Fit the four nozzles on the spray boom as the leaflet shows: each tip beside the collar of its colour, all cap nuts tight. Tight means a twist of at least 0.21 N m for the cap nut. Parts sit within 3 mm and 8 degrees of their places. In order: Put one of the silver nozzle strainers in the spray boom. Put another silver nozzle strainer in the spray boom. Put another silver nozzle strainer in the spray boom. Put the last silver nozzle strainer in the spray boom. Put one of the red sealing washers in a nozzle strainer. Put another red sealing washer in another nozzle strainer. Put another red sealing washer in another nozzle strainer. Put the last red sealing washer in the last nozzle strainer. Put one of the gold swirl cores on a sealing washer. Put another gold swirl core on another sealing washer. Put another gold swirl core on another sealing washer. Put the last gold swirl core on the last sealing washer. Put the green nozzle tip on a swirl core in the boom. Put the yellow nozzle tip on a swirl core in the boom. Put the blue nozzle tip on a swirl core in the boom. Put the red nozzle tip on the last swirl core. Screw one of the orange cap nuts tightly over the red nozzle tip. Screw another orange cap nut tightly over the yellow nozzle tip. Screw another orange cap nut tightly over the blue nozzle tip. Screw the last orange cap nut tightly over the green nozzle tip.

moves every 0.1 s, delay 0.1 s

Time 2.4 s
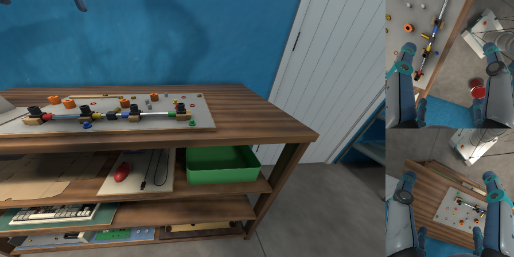C532 R529457312500600500405500530126t500427623i572500623m500572623r428500623e582418267 L444478324500600500595500469126t500573623i573500623m500427623r427500623e375438293 E515533

B526483461
B524481472
B520479484
B515478495
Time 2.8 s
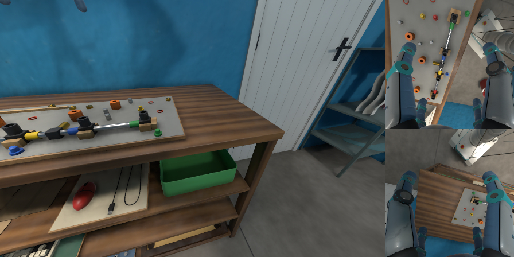C533 R528462308500600500404500528126t500427623i572500623m500572623r428500623e582424264 L443483319500600500596500471126t500573623i573500623m500427623r427500623e375443289 E515533

L499498498 B510477507
hold
L498498496
R498498498
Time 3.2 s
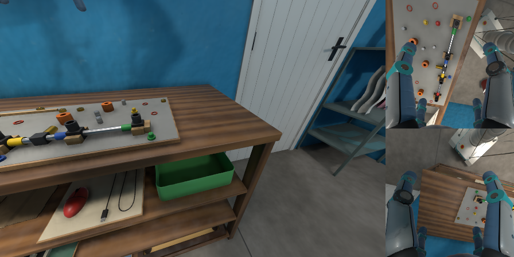C532 R529460306500600500403500525126t500427623i572500623m500572623r428500623e586421262 L444481314500600500596500474126t500573623i573500623m500427623r427500623e379441285 E515533

R500499500
hold
hold
hold
